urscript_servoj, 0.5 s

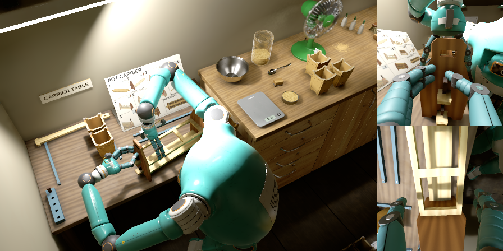R joints 121 63 -65 129 112 -94 -50, 349 -101 157, -2 0 -100, -82 58 1, 126, tips 0 -76 145, 12 74 147, -12 74 147. L joints 73 42 -35 93 142 -74 19, 414 -32 172, -54 -84 -6, -84 54 0, 18, tips 0 18 145, 12 -17 146, -12 -18 147. Torso joints 390. Base. Camera -124 805 1443, 20 -63 -75, -96 -28 -2
servoj([2.1033, 1.1013, -1.1358, 2.2499, 1.9570, -1.6432, -0.8711]) # right
rq_move(0) # right
set_thumb([0.000, -0.076, 0.145]) # right
set_index([0.012, 0.074, 0.147]) # right
set_middle([-0.012, 0.074, 0.147]) # right
servoj([1.2822, 0.7313, -0.6190, 1.6168, 2.4728, -1.2928, 0.3259]) # left
rq_move(218) # left
set_thumb([0.000, 0.018, 0.145]) # left
set_index([0.012, -0.017, 0.146]) # left
set_middle([-0.012, -0.018, 0.147]) # left
set_torso([0.390])
set_base([0.000, 0.000, 0.0000])

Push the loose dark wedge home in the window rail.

servoj([2.1020, 1.1014, -1.1362, 2.2482, 1.9561, -1.6432, -0.8734]) # right
set_thumb([0.000, -0.076, 0.146]) # right
set_middle([-0.012, 0.073, 0.147]) # right
servoj([1.2757, 0.7063, -0.6294, 1.5724, 2.4575, -1.3113, 0.2931]) # left
rq_move(217) # left
